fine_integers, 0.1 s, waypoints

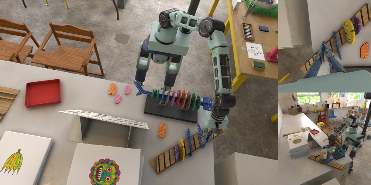R 683 284 110, 25 4 -97, 17 -99 0, 5. Base. Camera 1120 -94 1100, -55 -1 -83, -15 98 9
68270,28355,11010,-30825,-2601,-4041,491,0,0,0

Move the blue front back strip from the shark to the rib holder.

68196,28361,9672,-30866,-2404,-4108,1,-2,-24,0
